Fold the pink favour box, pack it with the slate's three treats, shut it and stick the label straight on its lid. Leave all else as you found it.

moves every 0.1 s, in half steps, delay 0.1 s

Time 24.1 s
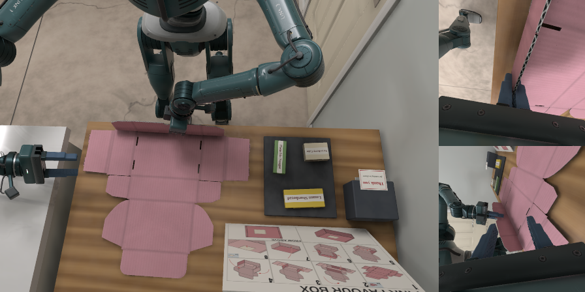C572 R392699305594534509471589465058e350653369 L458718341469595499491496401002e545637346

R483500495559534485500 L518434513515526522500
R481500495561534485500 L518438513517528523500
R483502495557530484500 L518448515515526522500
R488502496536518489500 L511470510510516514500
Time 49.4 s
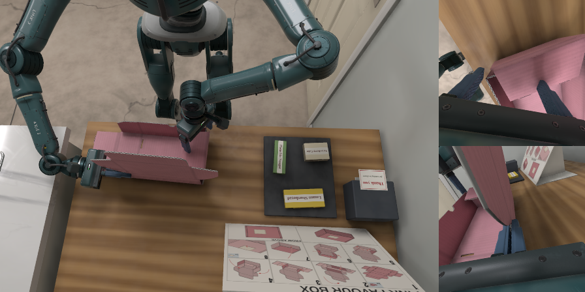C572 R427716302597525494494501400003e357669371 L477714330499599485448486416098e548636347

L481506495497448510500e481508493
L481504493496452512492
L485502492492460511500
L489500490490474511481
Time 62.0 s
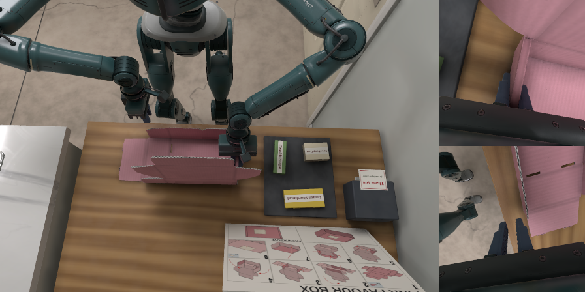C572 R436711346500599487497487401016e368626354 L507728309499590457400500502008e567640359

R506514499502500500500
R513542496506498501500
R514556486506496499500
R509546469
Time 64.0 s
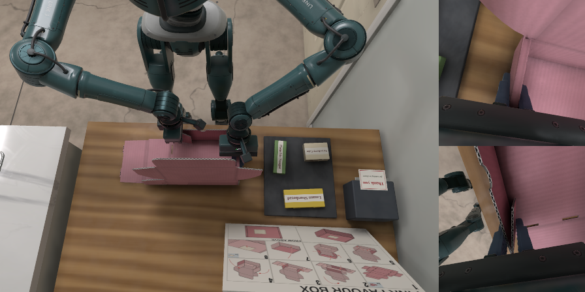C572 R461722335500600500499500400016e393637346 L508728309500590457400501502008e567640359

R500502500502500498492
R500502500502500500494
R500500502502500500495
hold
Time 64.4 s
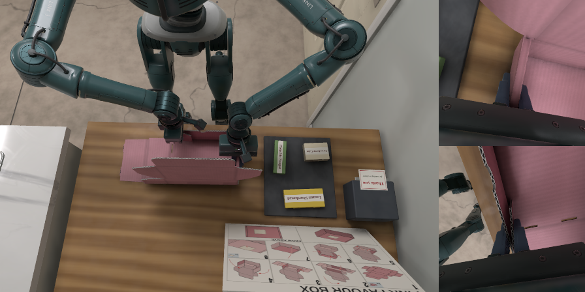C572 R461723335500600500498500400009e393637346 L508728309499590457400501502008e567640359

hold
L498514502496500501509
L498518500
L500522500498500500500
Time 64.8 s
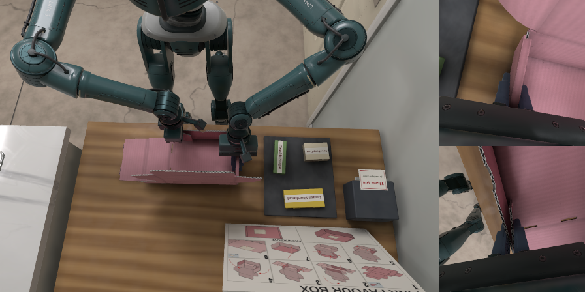C572 R461723335500600500497500400008e393637346 L508728309499590457400500502009e567640359

L500526502
hold
hold
L500518502
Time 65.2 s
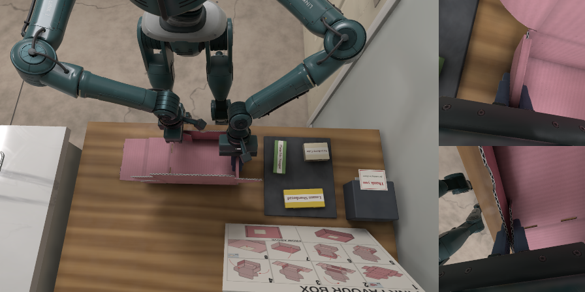C572 R461723335500600500497500400008e393637346 L508728309499590457400500502009e567640359

L500510502
L500508502
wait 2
R500500500502498500506 L498506500498500500506
L500504500
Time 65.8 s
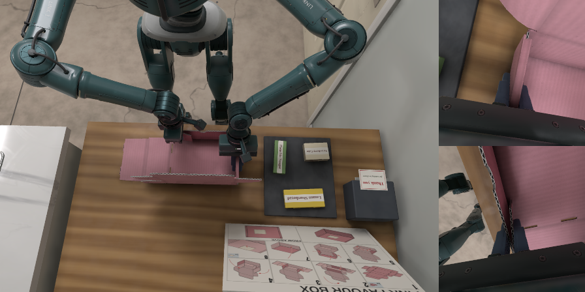C572 R461723335500600500497500400008e393637346 L508728309499590457400500502009e567640359

hold
R500500500500498500510
R500500500500498500504
R500500498502500500507
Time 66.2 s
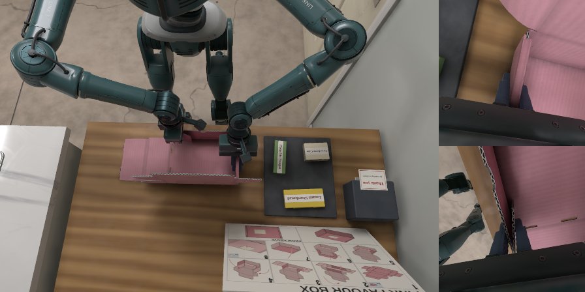C572 R461723335500600500498500400018e393637346 L508728309499590457400500502009e567640359

R501502494
R503496494
R502466498
R498434498498500498500
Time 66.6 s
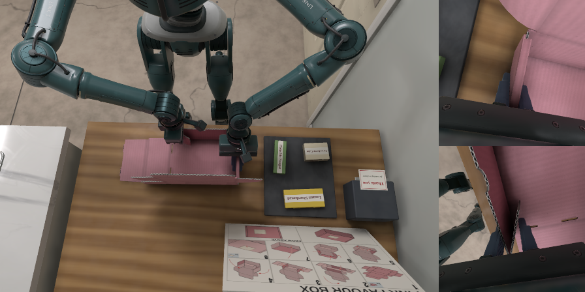C572 R461722334499600501498501400025e393636346 L508728309500590457400500502009e567640359

R481424491498500490500
R460436484499500480505
R437458474497500467500 L498504500496502499500
R422474470496500459505e362508556
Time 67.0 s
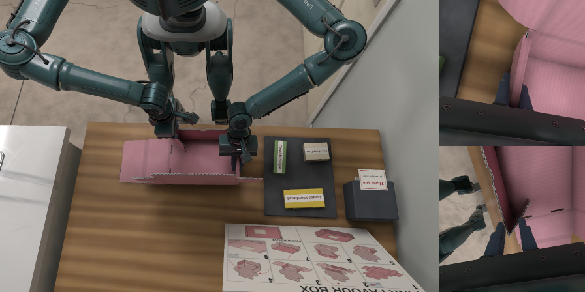C572 R456707332510599500498500400030e377631350 L508728309500591458400500502009e567640359

R414482467496498457500e364520570 L500504500
R414484465497498455505e379528579
R417488461497500453500e398542582
R420488451498502449504
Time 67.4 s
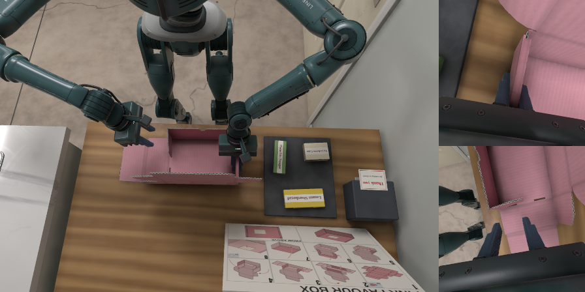C572 R438704325541591499499499400039e351637365 L508728309499590457400500502009e567640359

R434494441499502443500
R452500432501502439504
R477508424504502436500
R498510423506502436503
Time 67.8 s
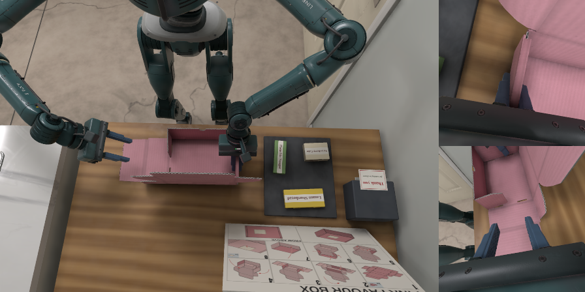C572 R426703310579562499497503400047e346651373 L508728309499590457400500502009e567640359

R507514428506500444500
R508510434506500450500
R508508447506502458500
R505506470504502476500
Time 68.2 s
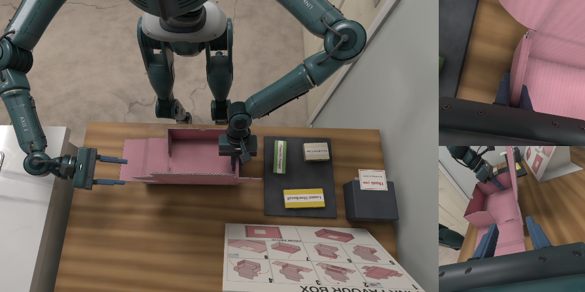C572 R427705298595532502499509400050e361666366 L508728309499590457400500502009e567640359

hold
hold
hold
R535512499500500502496
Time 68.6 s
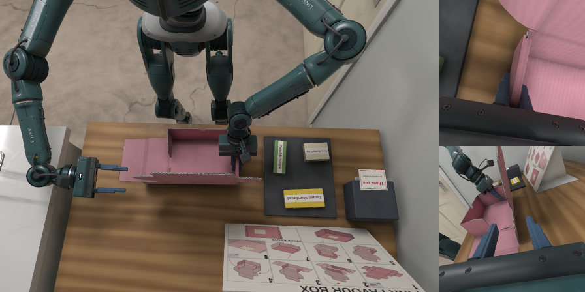C572 R428705295597525501499510401050e363667365 L508728309499590457400500502009e567640359

R567522500500500500491
R585528501500498500500
R579526500500498500492
R569522500
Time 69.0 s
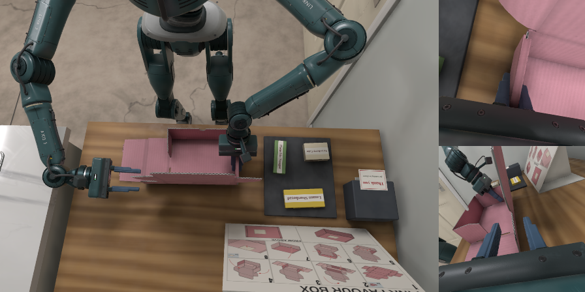C572 R441710296597525502500510400037e371671362 L508728309499590457400500502009e567640359

R559520499500500500487
R551518500
R544516501
R525510498500502502500
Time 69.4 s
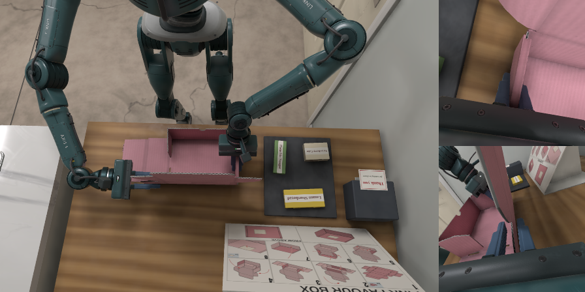C572 R453714296597525503500510400020e377673361 L508728309499590457400500502009e567640359

hold
R500500500
R500500500500500500480
hold
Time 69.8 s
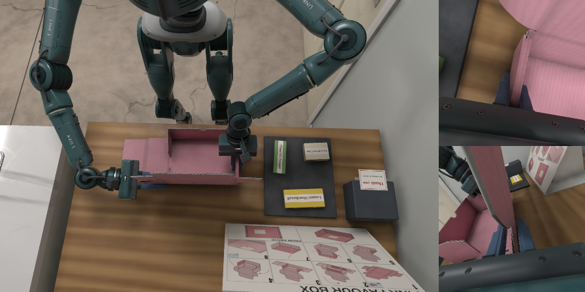C572 R455714296597526502499510400020e378673361 L508728309499590457400500502009e567640359

hold
hold
hold
hold
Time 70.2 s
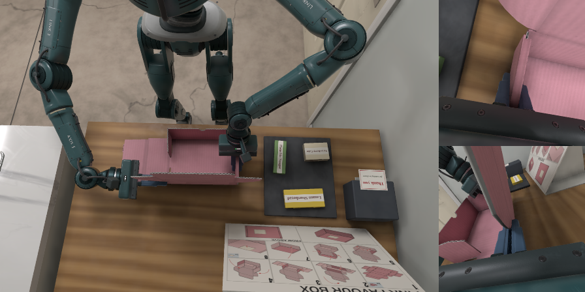C572 R455714296597526502499510400003e378673361 L508728309500590457400500502009e567640359

hold
R500500502494500501500e490494500
R499500506486500500500
R498500510484500502500
R501500508484500502500 L500506500
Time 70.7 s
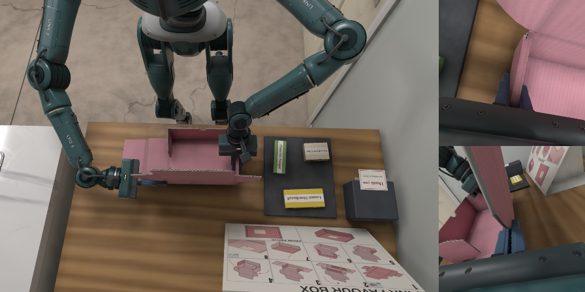C572 R455714297597526500499505400003e375673362 L508728309499590457400500502009e567640359

hold
R500500502494498501500
R500500500
hold
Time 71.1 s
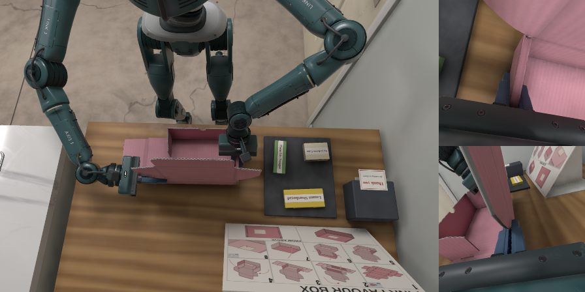C572 R455714298597526499499499400003e373673363 L508728309499590457400500502009e567640359

L500506500498500500490
hold
hold
hold
R500500500498500500521
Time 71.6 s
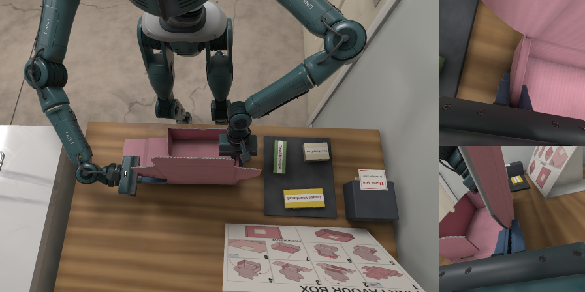C572 R455714298597526499500499400003e374674363 L508728309499590457400500502008e567640359

hold
hold
hold
R494500499
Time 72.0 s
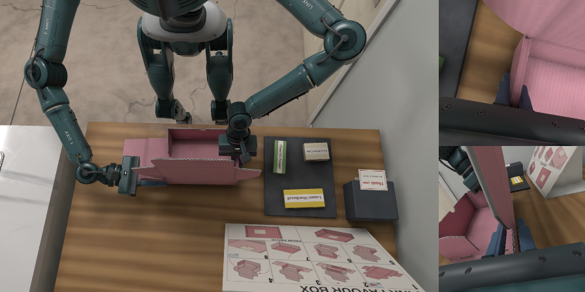C572 R455714298597526499500498400024e373674363 L508728309499590457400501502008e567640359

R457490502
R417478501
R392472502500500502500
R398476503495498503494
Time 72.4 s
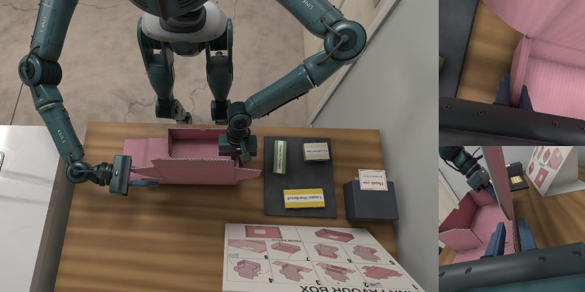C572 R443711298597526499499498400024e365671366 L508728309499590457400501502008e567640359

R426494497479488515500
R459514488464478527490
R483526481452472535500
R489530480450472537496
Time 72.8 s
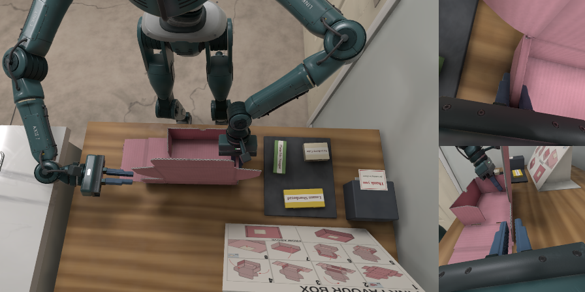C572 R430711296592538503511480403011e364666364 L508728309499591457400500502008e567640359

R491532478450472537500
R495532479450472537495
R509528481457476532500
R524522486468482525500e510484489
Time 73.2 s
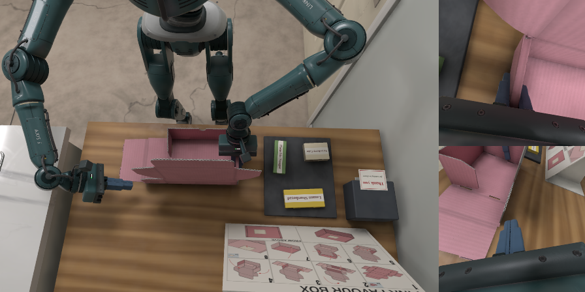C572 R428718292579561502539453421000e367663360 L508728309499591458400501502008e567640359

R543518498479492515500e505490493
R551510512485498508500
R538508528481500505500
R520504540472502508500
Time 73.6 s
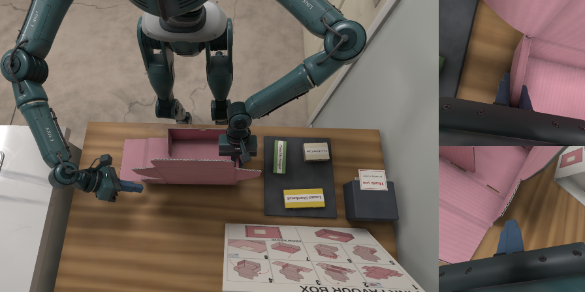C572 R437721293573569496548445432000e365661361 L508728309499591457400500502008e567640359

R511502546466502511500
R513498547463500515500
R520500543462498521500
R526502538464498527500
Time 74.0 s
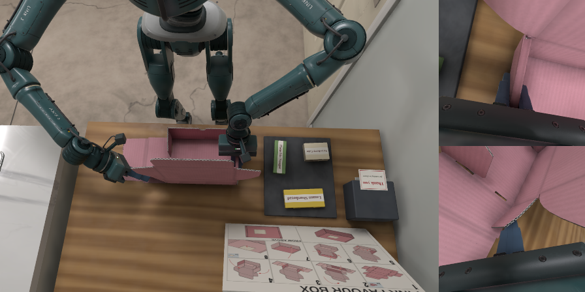C572 R439721302566571478553434447000e354656367 L507728309499591457400500503008e567640359

R531500533469496530500
R533500525475494533500e520472475
R534502517480494539500e535490469
R537502510481494544500e553492460
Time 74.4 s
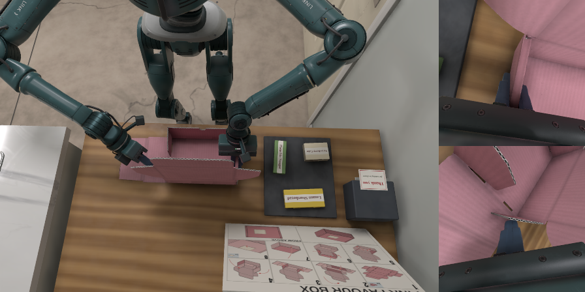C572 R445721308551578462569437464000e358650362 L507728309499591458400500503008e567640359

R540500504483492546500e568490454
R539500498487486549500
R536500491491484547500
R535500485491484545500
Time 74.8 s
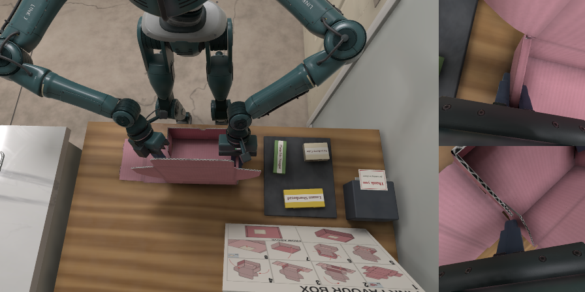C572 R453721309527585455589460477000e373646352 L508728309499590457400500503008e567640359

R531502482494486540500
R526500478495488534500
R522500473495490530500
R521500471493492529500
